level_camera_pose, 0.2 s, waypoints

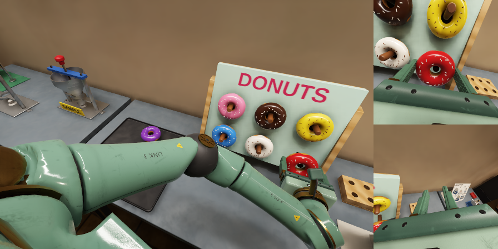R 444 131 237, 83 35 43, 54 -67 -50, 34. L 346 462 299, 39 25 89, 92 0 -40, 88. Base. Head 35 44. Camera 614, 0 69 72, 100 0 0
R611533309583535543554433450034 L587615325539525589592500460088 B500500500 E500500

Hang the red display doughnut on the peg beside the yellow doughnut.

R611533309583536542554433450034 L589617329539526589592500460083 E499500
